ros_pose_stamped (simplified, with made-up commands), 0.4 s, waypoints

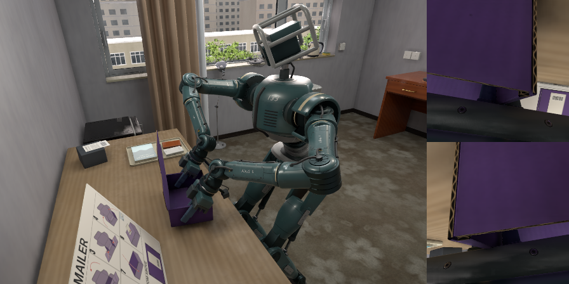R 507 -18 828, 59 -15 -80, 21 98 -3, 12. L 549 195 835, 61 -12 -79, 21 98 2, 6. Base. Camera 719 863 1437, -35 -83 -43, -91 41 -4
right_pose: {position: {x: 0.5072, y: -0.0182, z: 0.8282}, orientation: {x: 0.098, y: 0.943, z: -0.047, w: 0.316}}
right_gripper: {position: 0.0117}
left_pose: {position: {x: 0.5489, y: 0.1953, z: 0.8351}, orientation: {x: 0.104, y: 0.940, z: -0.028, w: 0.325}}
left_gripper: {position: 0.0063}
base: {forward: 0.0000, left: 0.0000, turn_left: 0.000}

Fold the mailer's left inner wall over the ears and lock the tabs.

right_pose: {position: {x: 0.5093, y: -0.0212, z: 0.8140}, orientation: {x: 0.096, y: 0.938, z: -0.053, w: 0.329}}
left_pose: {position: {x: 0.5520, y: 0.1984, z: 0.8337}, orientation: {x: 0.102, y: 0.939, z: -0.019, w: 0.328}}
left_gripper: {position: 0.0060}
